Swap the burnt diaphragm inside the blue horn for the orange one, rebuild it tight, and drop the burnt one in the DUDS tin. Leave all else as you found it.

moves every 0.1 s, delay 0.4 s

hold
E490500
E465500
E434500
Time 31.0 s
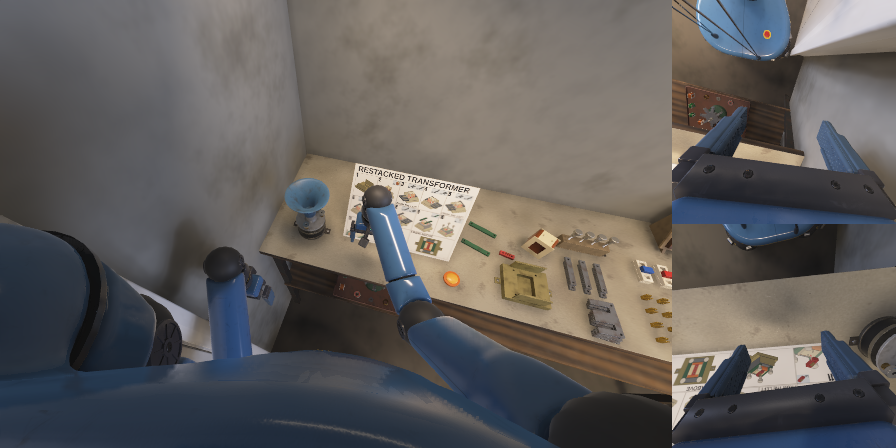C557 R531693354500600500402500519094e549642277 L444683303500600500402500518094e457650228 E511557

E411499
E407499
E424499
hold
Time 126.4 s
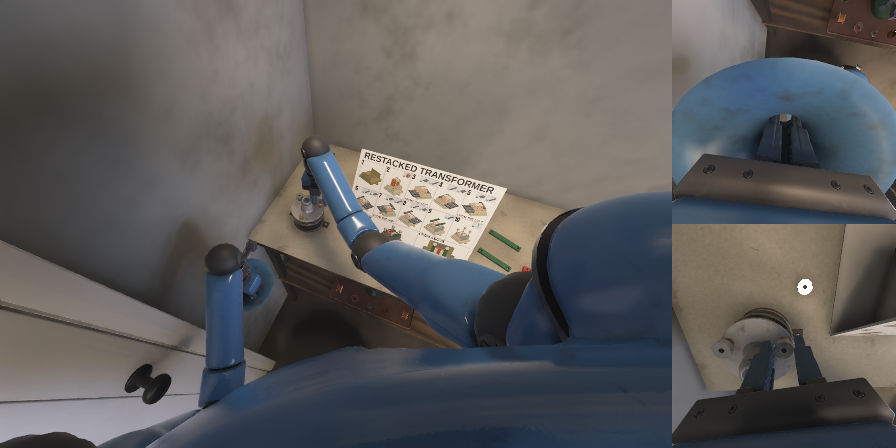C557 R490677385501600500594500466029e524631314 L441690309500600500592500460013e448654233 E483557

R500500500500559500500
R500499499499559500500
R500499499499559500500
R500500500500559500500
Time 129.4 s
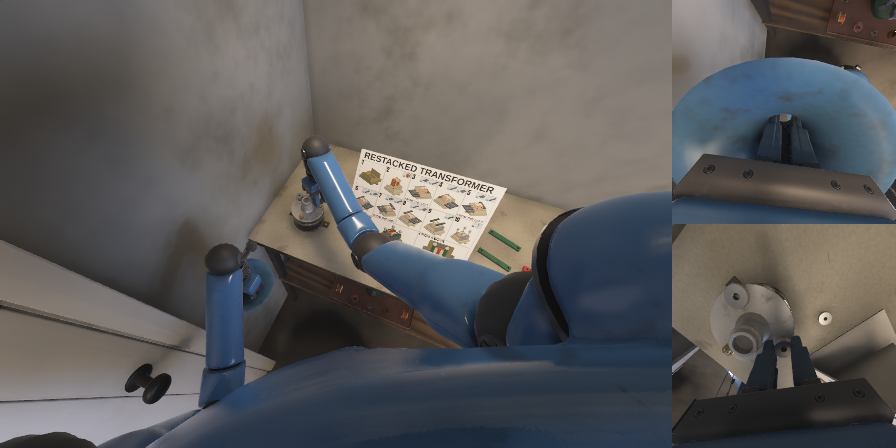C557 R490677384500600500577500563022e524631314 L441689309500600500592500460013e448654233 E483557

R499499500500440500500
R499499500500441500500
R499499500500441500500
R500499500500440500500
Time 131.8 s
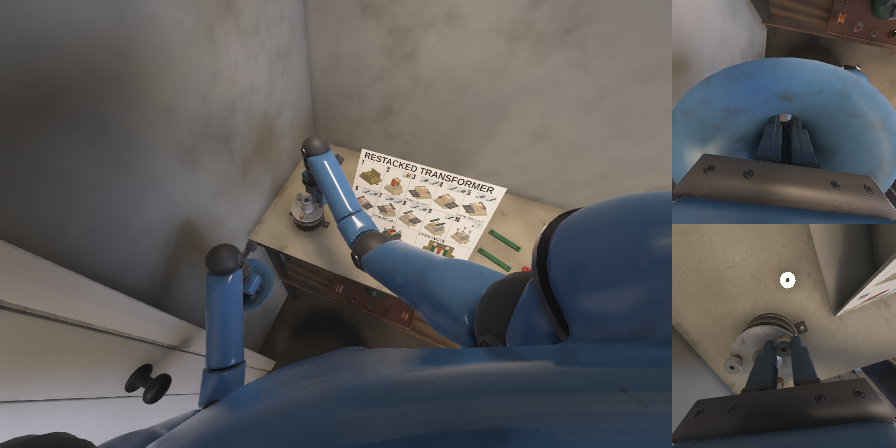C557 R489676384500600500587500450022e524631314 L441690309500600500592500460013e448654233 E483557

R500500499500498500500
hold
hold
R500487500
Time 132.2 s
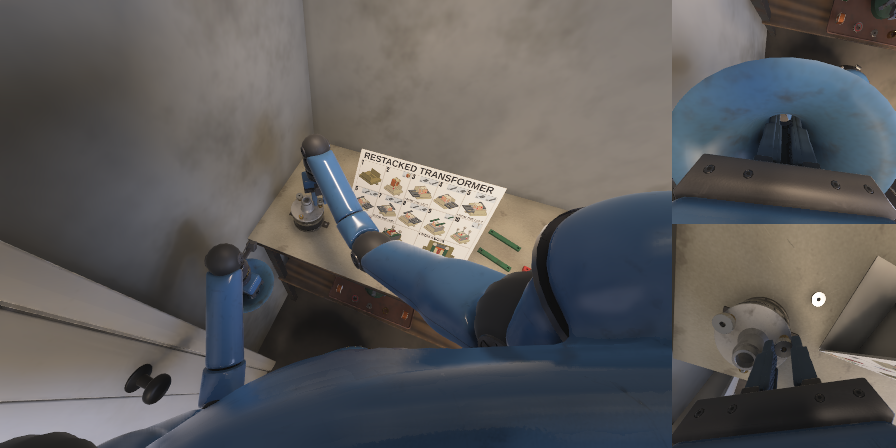C557 R489676384500600500598500522022e524631314 L441690309500600500592500460013e448654233 E483557

R499475498501502500500
R492474485503512502500
R483482470504524504500
R476495456503534504500
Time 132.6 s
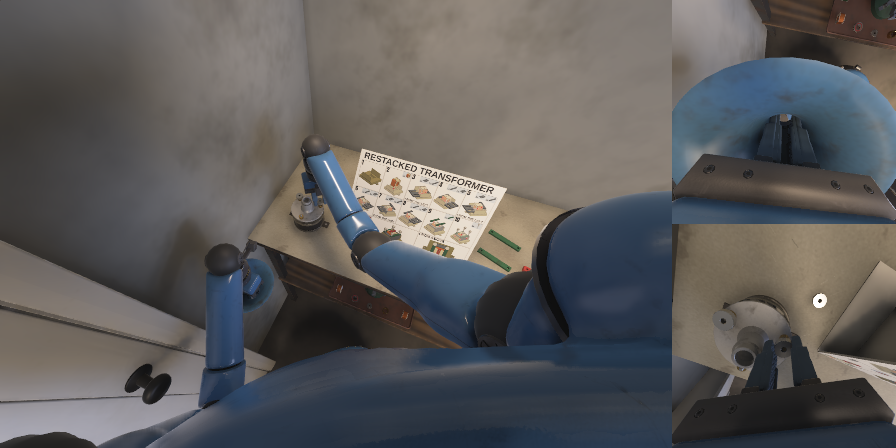C557 R489675384500600500597500524022e524631314 L441690309500600500592500460013e448654233 E483557

R473508449500539504500
R477520454497534501500
R483527465494526498500
R491531481495514497500
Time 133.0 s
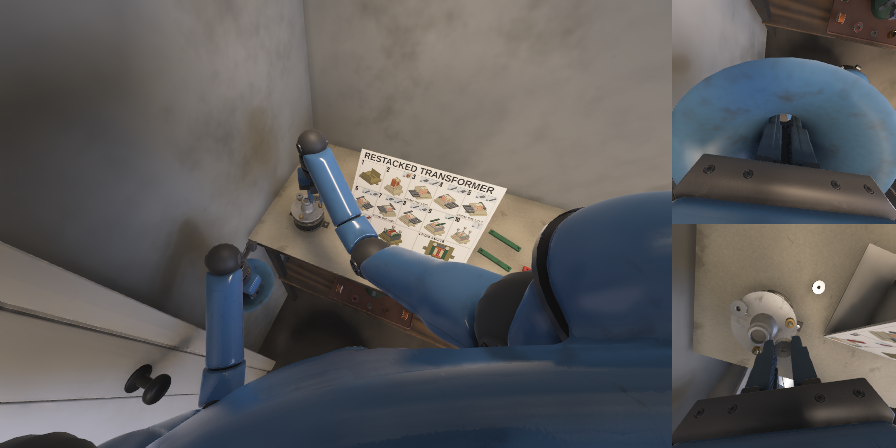C557 R486666378497600504600502506022e524634309 L441690309500600500592500460013e448654232 E483557

R498533494497505498500
R501534500
R501533500
R500530500
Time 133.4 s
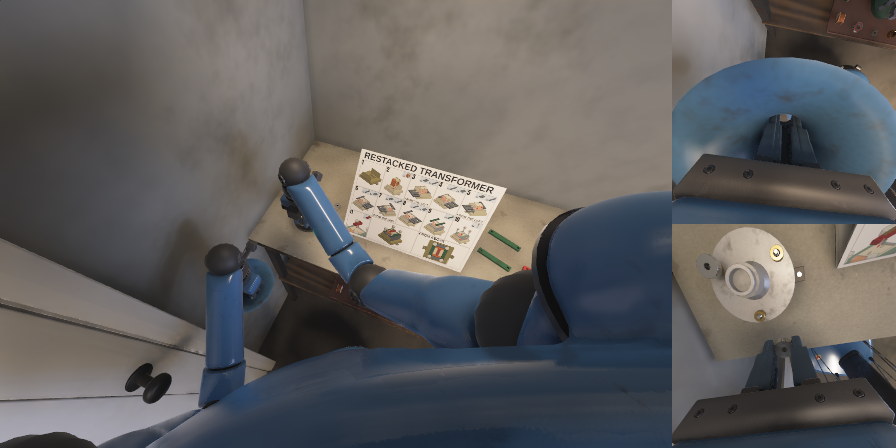C557 R476673359498600503590503457022e523641298 L441689309500600500592500460013e448654233 E483557

R500526499
R500519499
R500512500
R500506500
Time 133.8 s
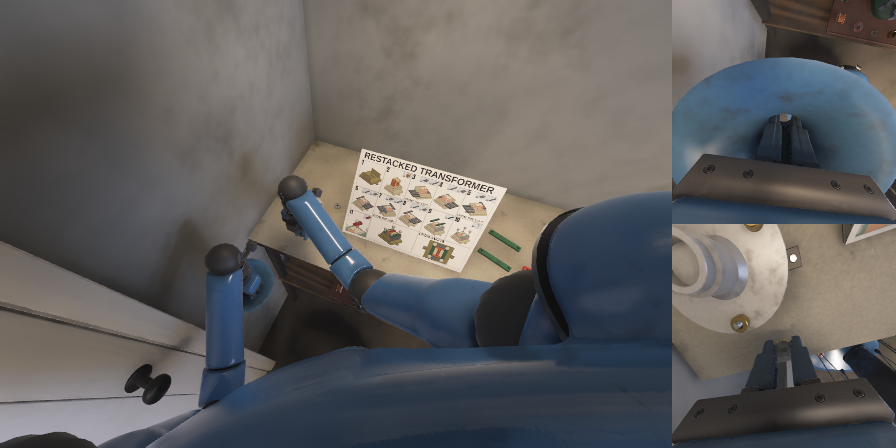C557 R475688357500600500588500453022e523642295 L441690309500600500592500460013e448653233 E483557

R500504500500500500514
hold
R500500500
hold
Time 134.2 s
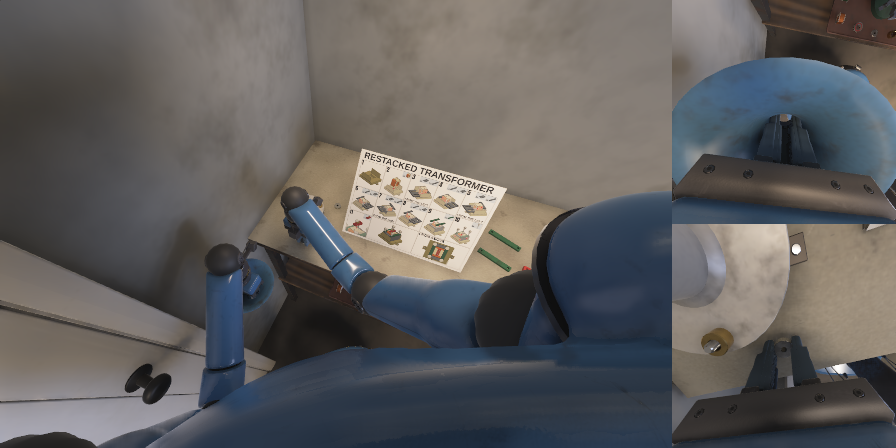C557 R475697357500600500588500453022e524642294 L441690309500600500592500460013e448654233 E483557

hold
hold
hold
hold
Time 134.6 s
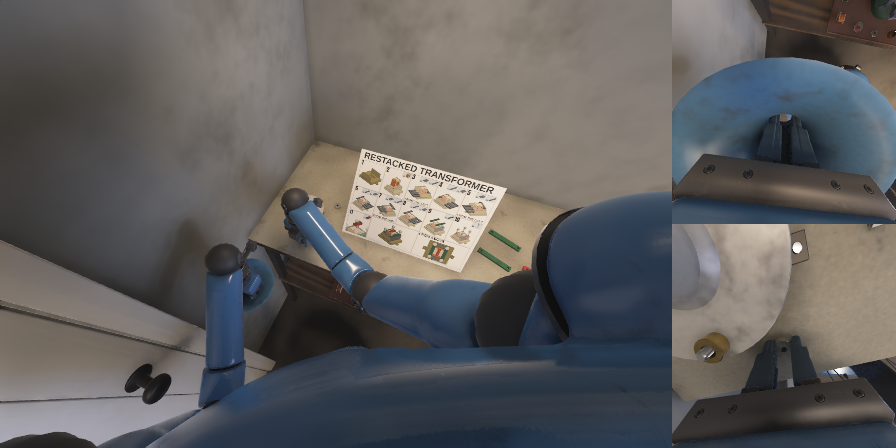C557 R475699358500600500588500453026e524642294 L441690309500600500592500460013e448654233 E483557

R500486500
R500472500
R500465500
R500463499
R500461500500500501500
R500462501501502502497
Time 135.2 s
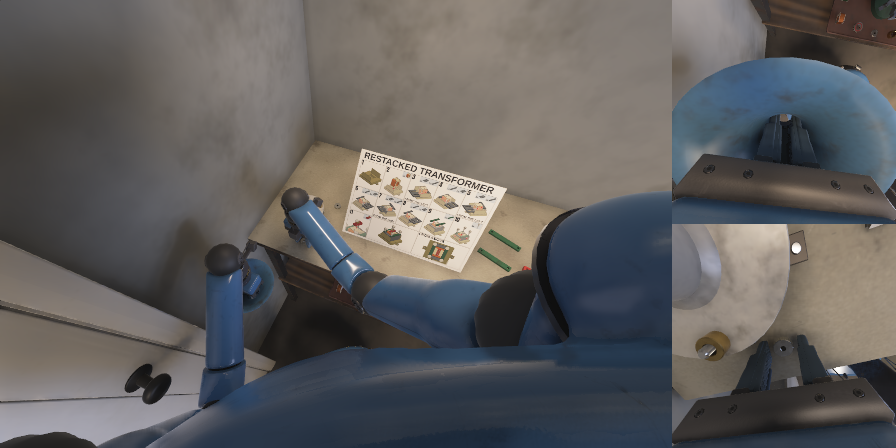C557 R475696357500600500588500453036e524642294 L441690309500600500592500460013e448654233 E483557

R499469505503512503500
R498478509504526504500
R498486511501539503500
R499491512498548502500
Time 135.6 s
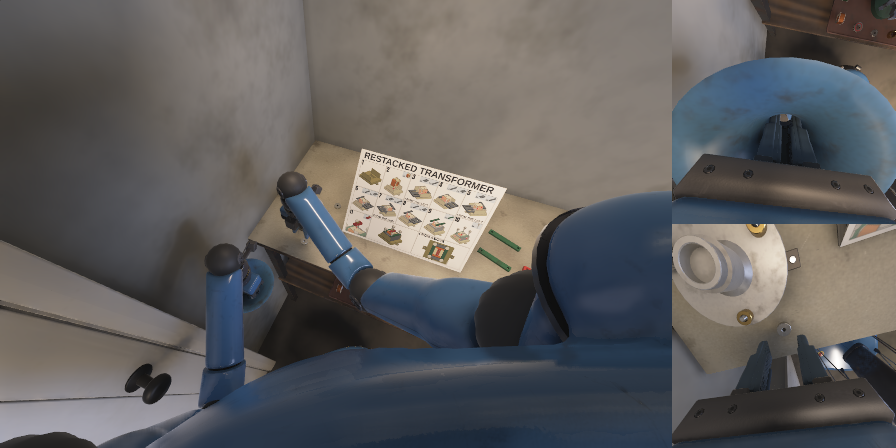C557 R475678358499600501588501453036e523641296 L441690309500600500592500460013e448654233 E483557

R498493514497552502500
R498495514498553502500
R499495514498553502500
R499496514497553501500
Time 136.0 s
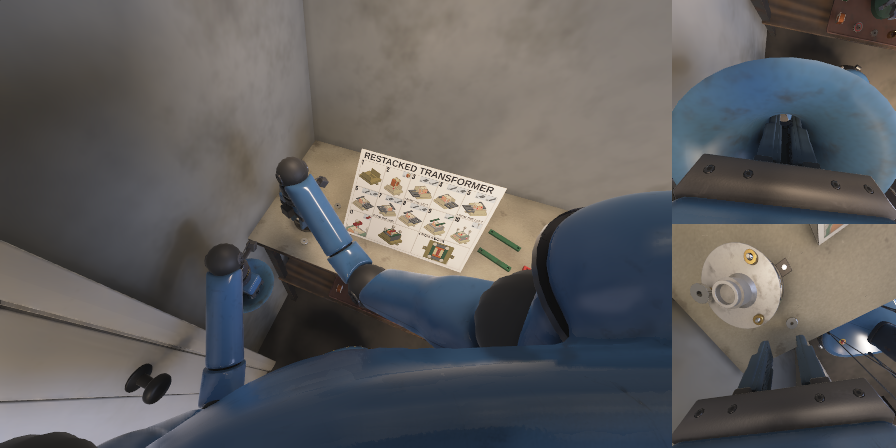C557 R475670361496600505566507425033e522640298 L441689309500600500592500460013e448654233 E483557

R499496513496554500500
R499498513496554499500
R499499513497553499500
R498499514499553500500
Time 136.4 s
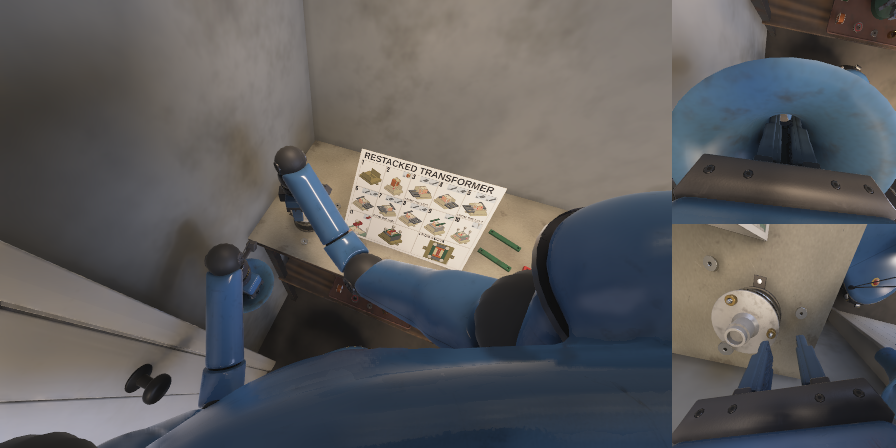C557 R474667367497600504492504400033e520636303 L441690309500600500592500460013e448654233 E483557

R498499514500554500500
R499499513500553500500
R499499514500553500500
R498498514500553500500
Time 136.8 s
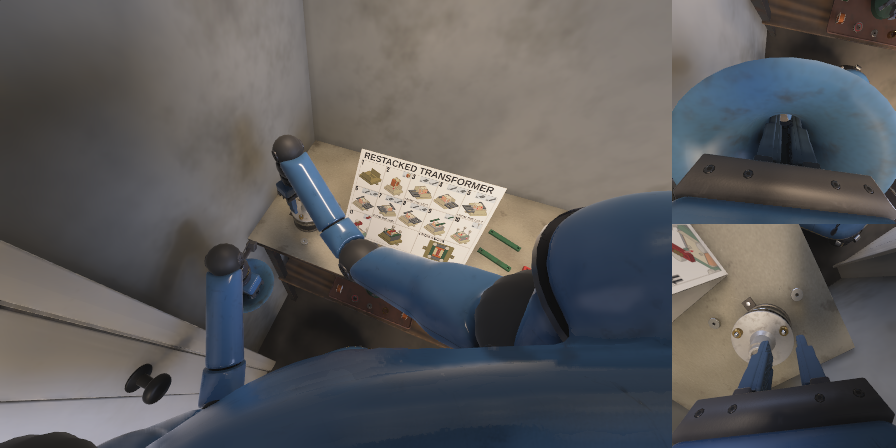C557 R473667373500600500423500437033e517631310 L441690309500600500592500460013e448654233 E483557

R498499514501554500500
R498499514501554500500
R499499514500553500500
R499499514500553501500
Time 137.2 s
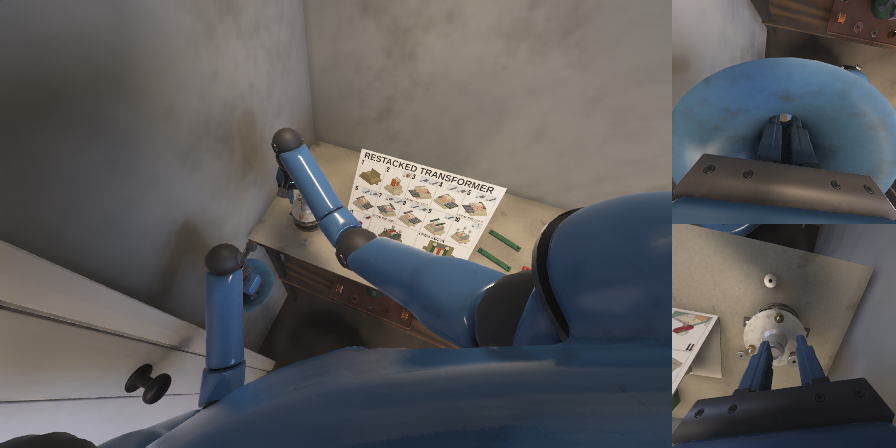C557 R473666379500600500401500512033e515626314 L441690309500600500592500460013e448654233 E483557

R498499513501553501500
R498501512500551500500
R499506510500541500500
R499512508500530500500
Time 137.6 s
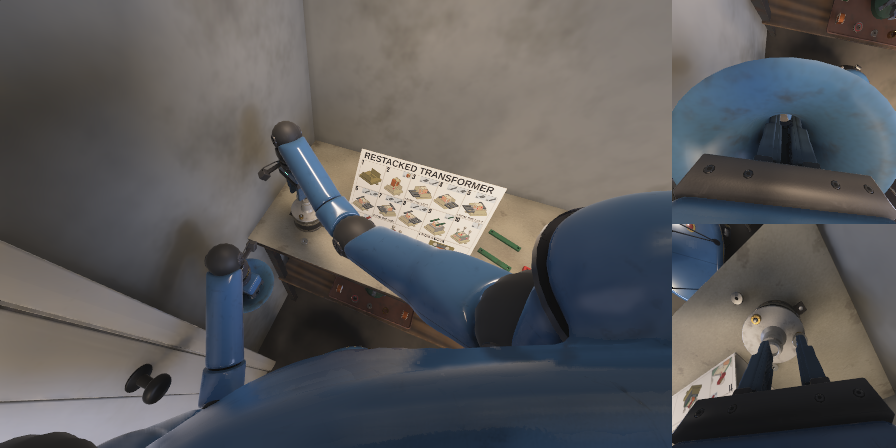C557 R472666386500600500449501586033e513619320 L441690309500600500592500460013e448654233 E483557

R500518504500516500500
R500521501501505500500
R500518500
R500511500
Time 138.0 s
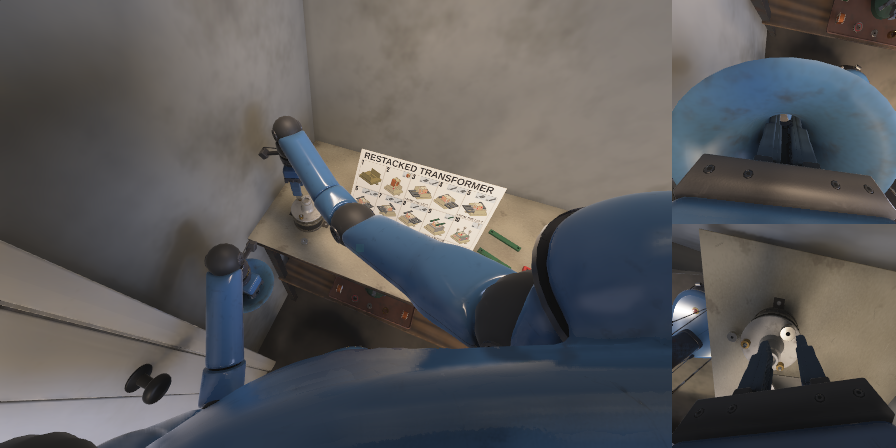C557 R471668391500600500514500599033e512615324 L441690309500600500592500460013e448654233 E483557

R500505500
R500503500500500500467
R500502500
hold
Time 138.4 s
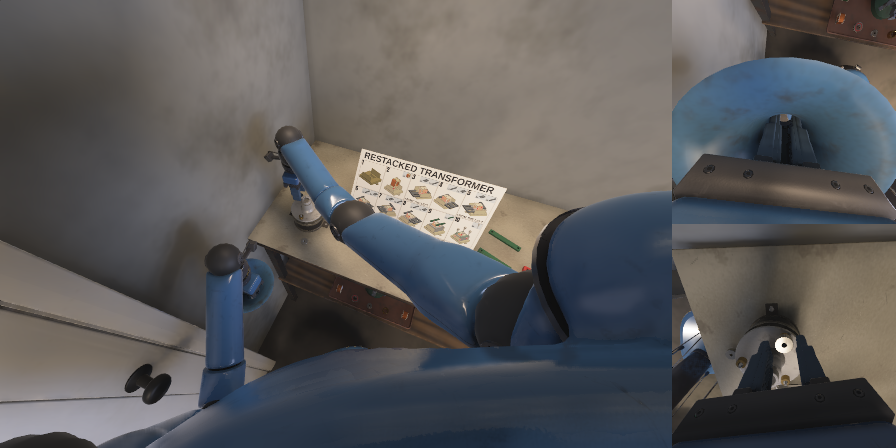C557 R471676392500600500523500597033e512615323 L441690309500600500592500460013e448654233 E483557

R500500499
hold
hold
hold
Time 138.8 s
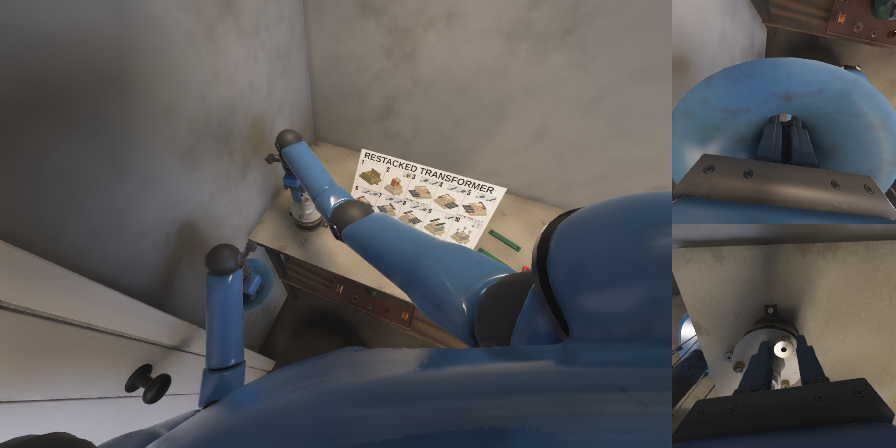C557 R471678392500600500523500597033e512614324 L441690309500600500592500460013e448654233 E483557

hold
R500500500500476500500
R500500500500451500500
R500500500500442500500
R500500500500442500500
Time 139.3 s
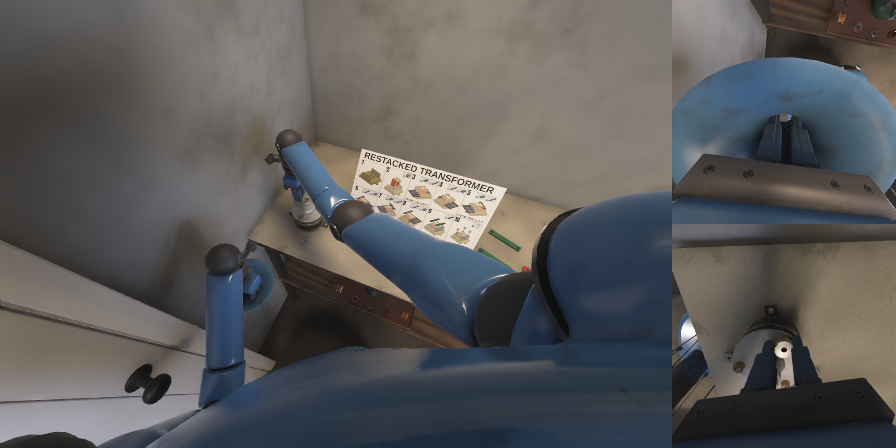C557 R471678392500600500523500597023e512615324 L441690309500600500592500460013e448654233 E483557

R500500500500442500500
R500500500500441500500
R500500500500441500500
R500500500500442500500
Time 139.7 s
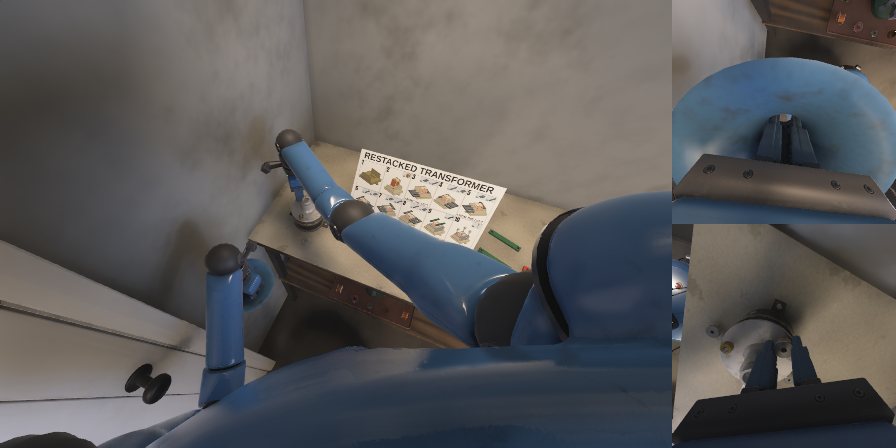C557 R471678392500600500467500594022e512614324 L441690309500600500592500460013e448654233 E483557

R500500500500442500500
R500500500500442500500
R500500500500442500500
R500500500500442500500
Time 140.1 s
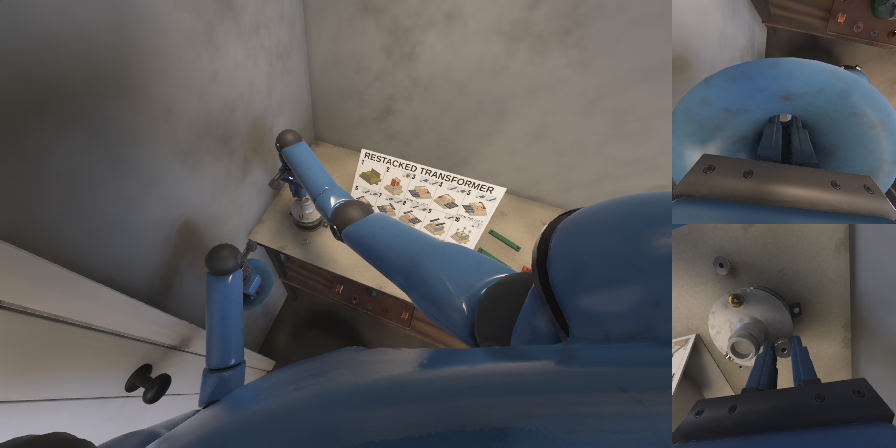C557 R471678392500600500403500524022e512615324 L441690309500600500592500460013e448654233 E483557

R500500500500442500500
R500500500500442500500
R500499500500441500500
R500499500500441500500
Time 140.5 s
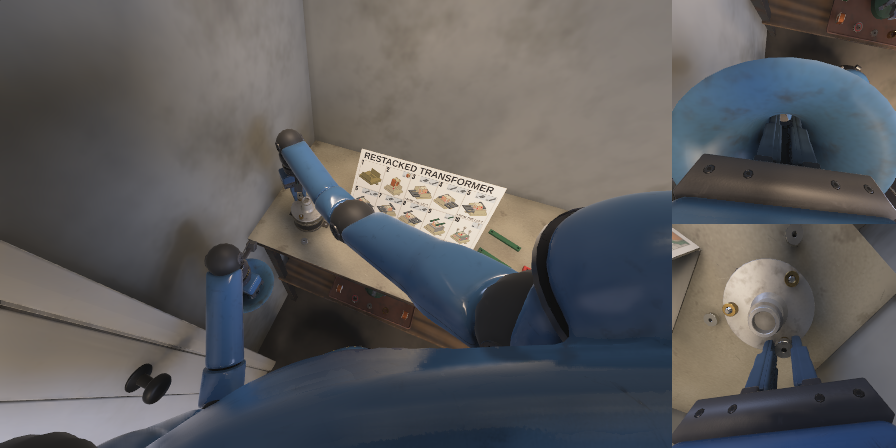C557 R471678392500600500414500450022e512614324 L441690309500600500592500460013e448654233 E483557

R500500500500442500500
R500500500501442500500
R500500500501442500500
R500500500500442500500
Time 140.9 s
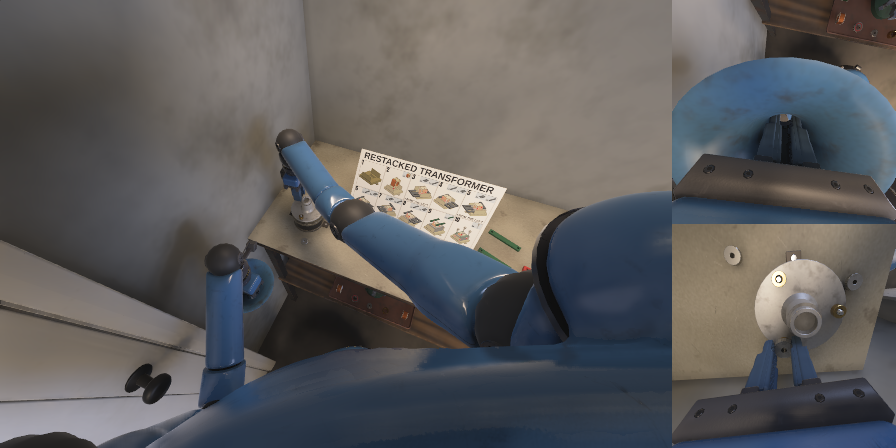C557 R471677392500600500484500401022e512614324 L441690309500600500592500460013e448654233 E483557

R500499500500442500500
R500499500500442500510
R500500499500442500507
R500500499500445500500
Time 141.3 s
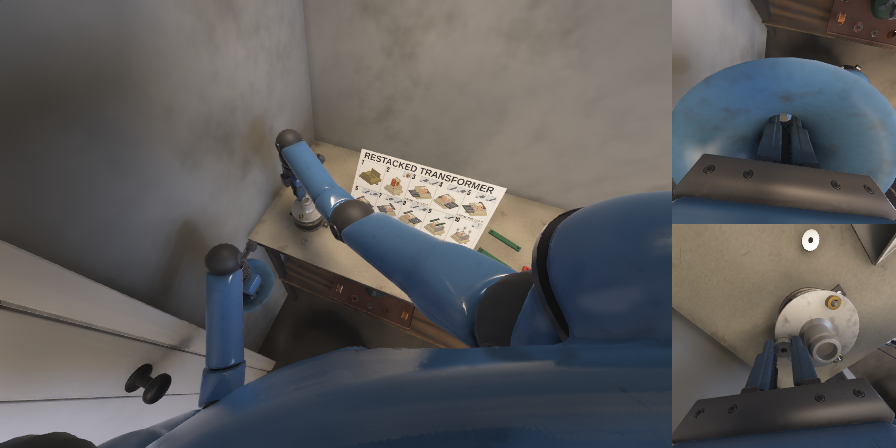C557 R471677392500600500573500432022e512614324 L441690309500600500592500460013e448654233 E483557

R500500499500466500500
R500500500500492500500
R500499500500523500500
R500499501500547500500
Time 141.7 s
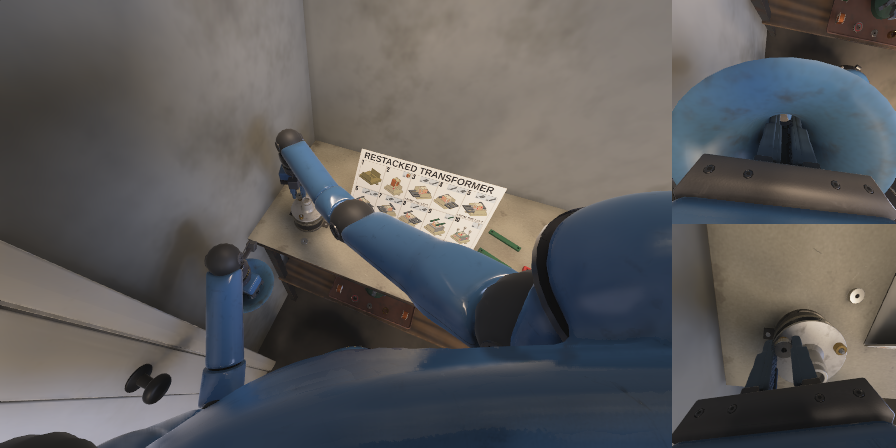C557 R471677392500600500599500512022e512614324 L441690309500600500592500460013e448654233 E483557

R500500501500557500500
R500499500500559500500
R500499499500559500500
R500500499500559500500
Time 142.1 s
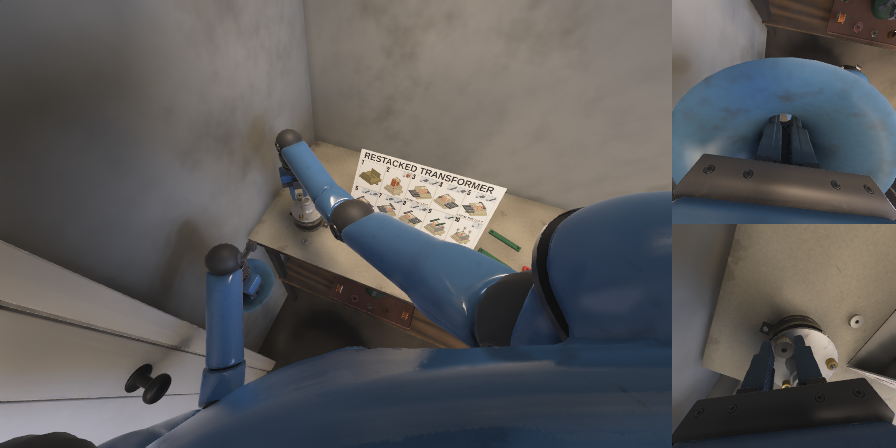C557 R471677392500600500599500517029e512614324 L441690309500600500592500460013e448654233 E483557

R500500500500559500500
R500500500500559500500
R500499500500559500500
R500499500500560500500
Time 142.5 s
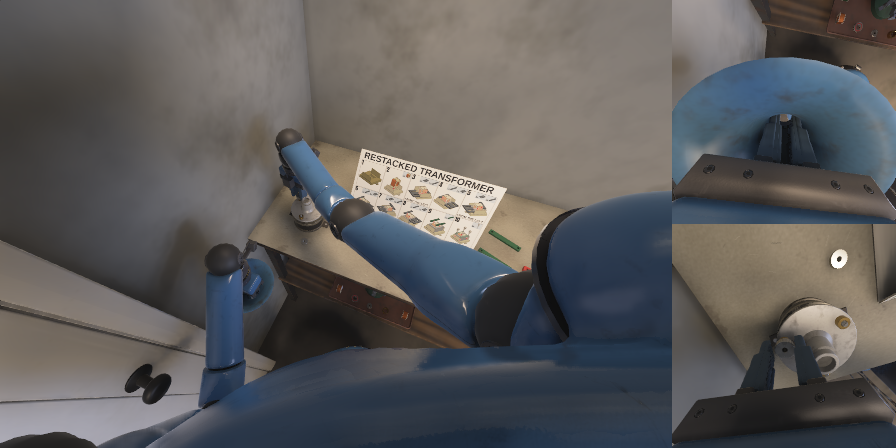C557 R471677392500600500576500435029e512614324 L441690309500600500592500460013e448654233 E483557

R500499500500560500500
R500500500500559500500
R500500499500559500500
R500499499500559500500
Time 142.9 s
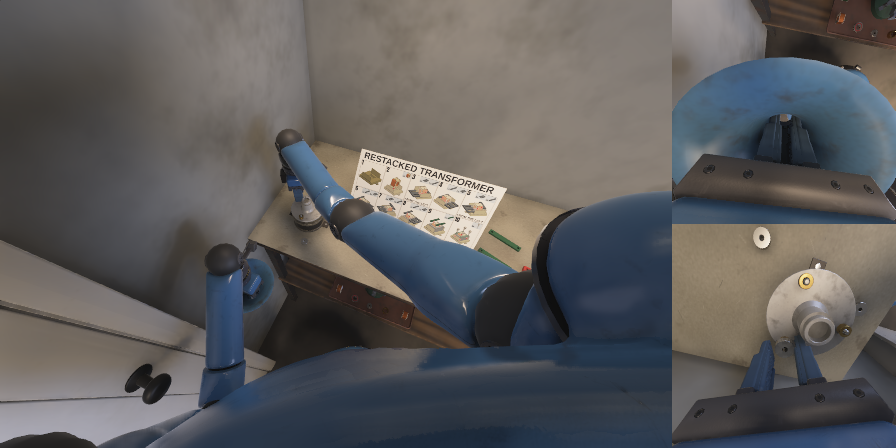C557 R471677392500600500497500400029e512614324 L441690309500600500592500460013e448654233 E483557

R500499500500559500500
R500500500500559500500
R501500500500559500500
R501500499500559500500
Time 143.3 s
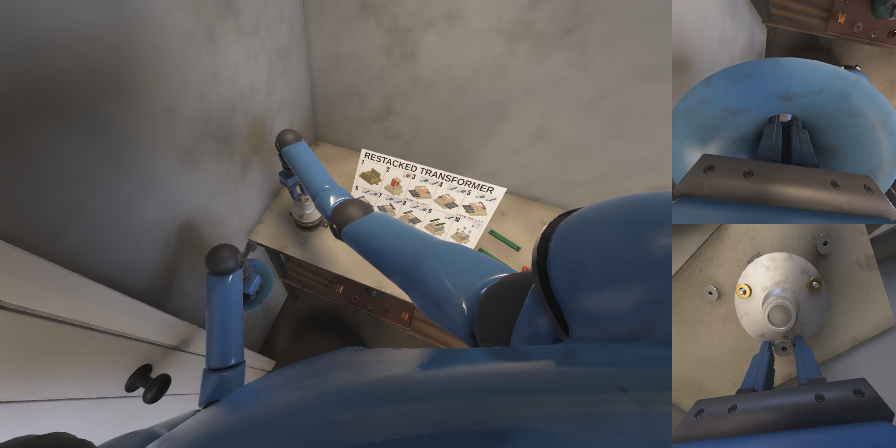C557 R471677392500600500420500440029e512614324 L441690309500600500592500460013e448654233 E483557

R500499500500559500500
R500499500500559500500
R500499500500559501500
R500500499500559500500
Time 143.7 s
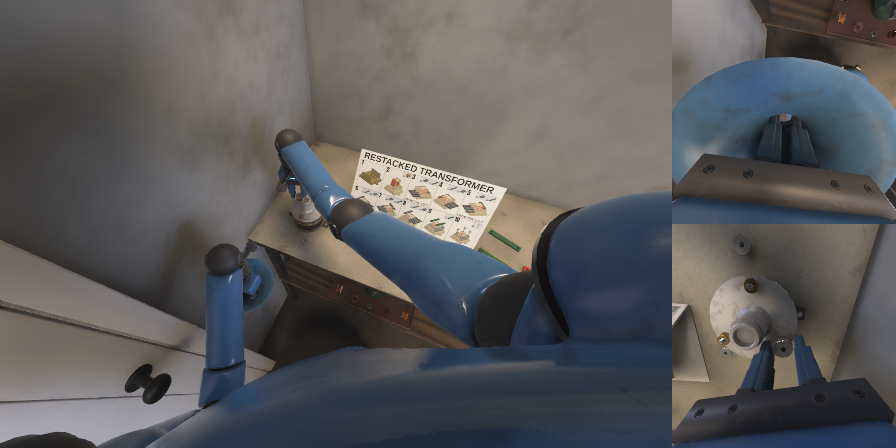C557 R471677392500600500403500525029e512614324 L441690309500600500592500460013e448654233 E483557

R500500500500559500500
R500500500501559500500
R500500499500559500500
R500499499500555500471
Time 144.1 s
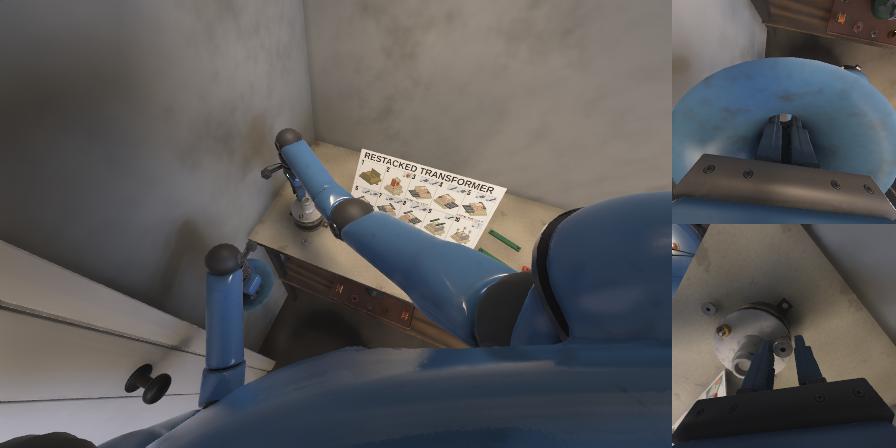C557 R471677392500600500458500591029e512614324 L441690309500600500592500460013e448654233 E483557

R501499500500536500500
R501500499500516500500
hold
hold
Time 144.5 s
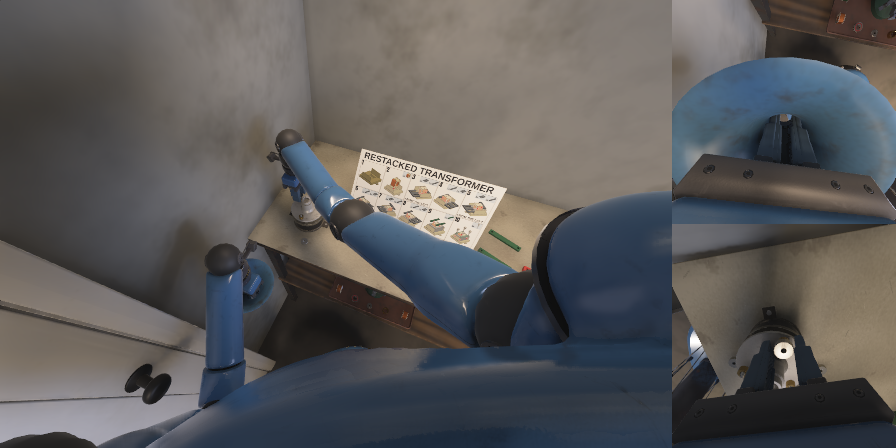C557 R471678392500600500545500589029e512614324 L441690309500600500592500460013e448654233 E483557

hold
hold
hold
R500500500500475500500
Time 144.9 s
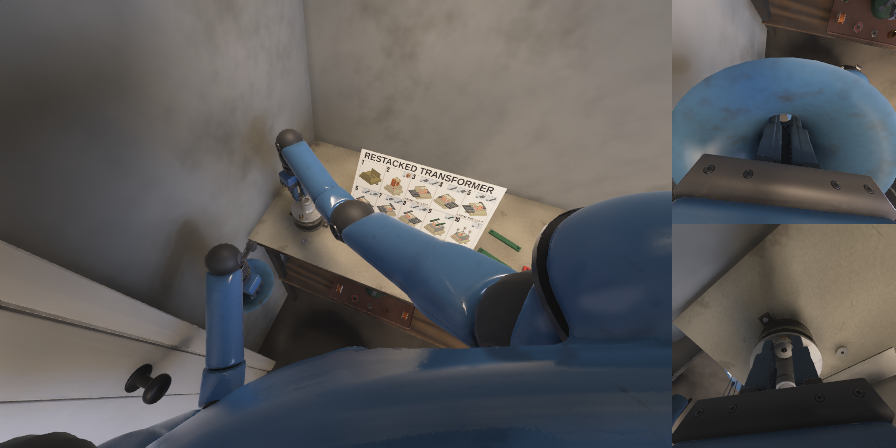C557 R471677392500600500572500569024e512614324 L441690309500600500592500460013e448654233 E483557

R500500500500450500500
R500500500500441500500
R500500500500441500500
R500500500500441500500
R500500500500441500500
R500500500500440500500
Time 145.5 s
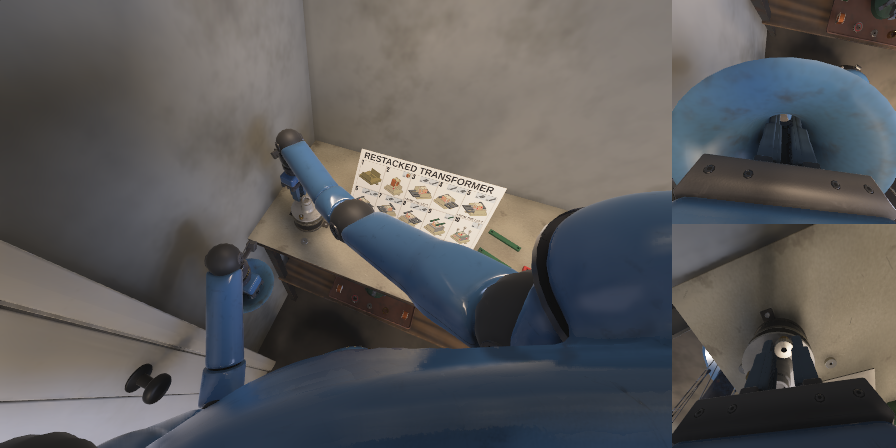C557 R471677392500600500542500591023e512614324 L441690309500600500592500460013e448654233 E483557

R500500500500440500500
R500500500500441500500
R500500500500441500500
R500500500500440500500
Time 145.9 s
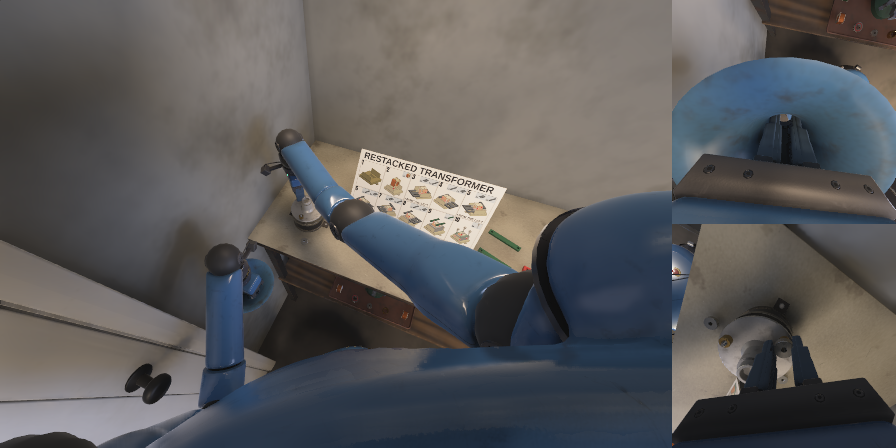C557 R471677392500600500456500590023e512614324 L441690309500600500592500460013e448654233 E483557

R500500500500440500500
R500500500500440500500
R500500500500441500500
R500500500500441500500
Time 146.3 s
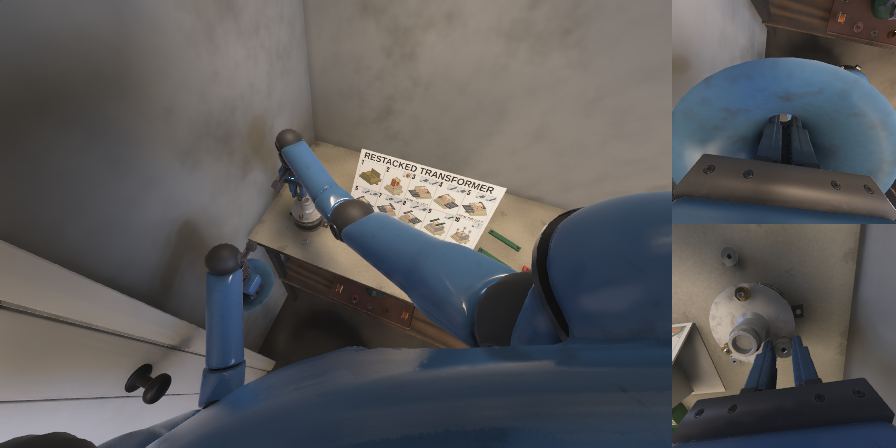C557 R471677392500600500401500510023e512614324 L441690309500600500592500460013e448654233 E483557

R500500500500440500500
R500500500500440500500
R500500500500441500500
R500500500500441500500
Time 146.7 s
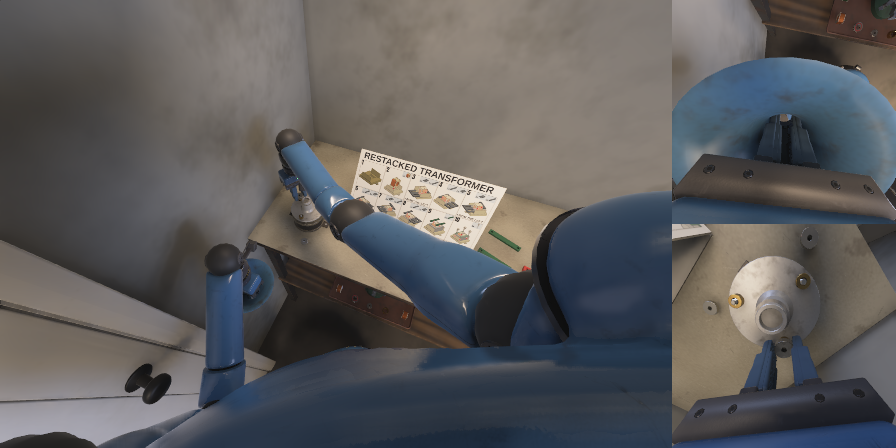C557 R471677392500600500423500437023e512614324 L441690309500600500592500460013e448654233 E483557

R500500500500440500500
R500500500500440500500
R500500500500441500500
R500500500500441500500
